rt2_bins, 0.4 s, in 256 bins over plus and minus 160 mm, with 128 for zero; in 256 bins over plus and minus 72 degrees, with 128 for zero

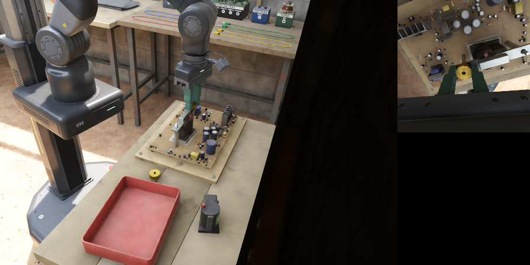R 505 85 943, 0 0 -100, 3 -100 0, 25. Camera 922 -502 1375, -44 67 -59, 81 59 6

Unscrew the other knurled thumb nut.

0 128 128 128 128 128 110 163
